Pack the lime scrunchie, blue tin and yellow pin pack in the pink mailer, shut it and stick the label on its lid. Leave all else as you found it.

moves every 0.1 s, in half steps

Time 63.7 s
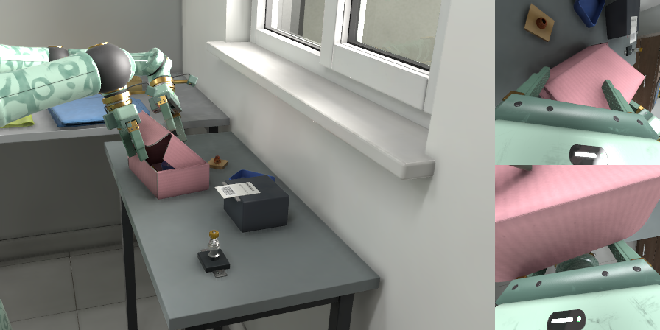C523 R439628563532594488544473414100e439559501 L461624593536574442485444419099e369586633

R511506505498486499500
R513508505500482500500
R511506505500482500500
R509506504501484498500
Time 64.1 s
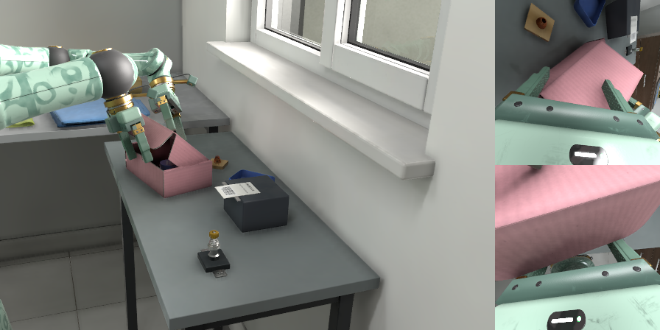C523 R440630564533594491553473419100e441562500 L461624593535574442485444419099e369586633

R508504506501484498500
R507500503498488499500
R506498502498494499500 L497508497504506500500
L495510496505508498500
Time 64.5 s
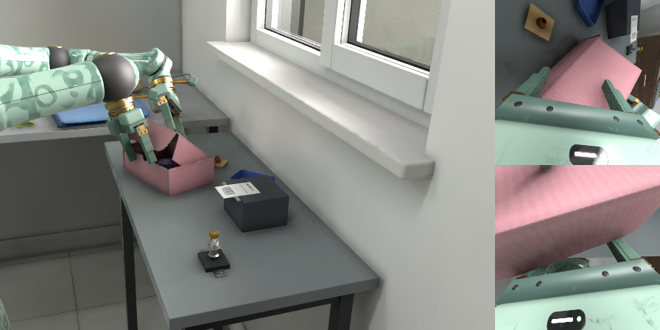C523 R441631564534594493560473425100e442563499 L461625593535574442484444419099e369586633

L496512494506508496500
L495516491507510494500
L494518489509512495500
L494522489509514495500
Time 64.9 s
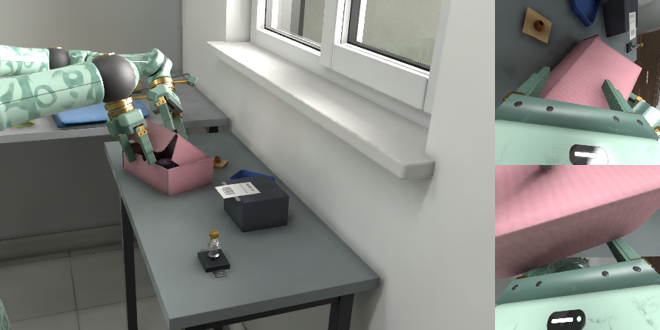C523 R441631564534594493560473425100e442563500 L461625593536573442478446419099e369587633

L492524488511514494500
L492528488513514495500
L492530488513516495500
R507490503501502498500 L490532487513516495500
